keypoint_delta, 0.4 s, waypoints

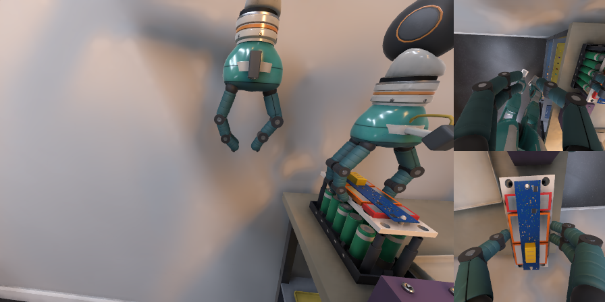R 243 158 228, -1 100 0, -100 -1 9, 62, tips 0 -39 145, 12 40 146, -12 40 147. L 33 77 264, -5 100 2, 99 6 -10, 22, tips 0 20 146, 12 -19 146, -12 -18 146. Base. Head 33 20. Camera 267, 0 34 94, 100 0 0

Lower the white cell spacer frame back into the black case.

R500505500485499501515499499t500524495i500481497m500481497 L500500500495500500504500499t500500500i500501500m500500500 B500500500 E499500
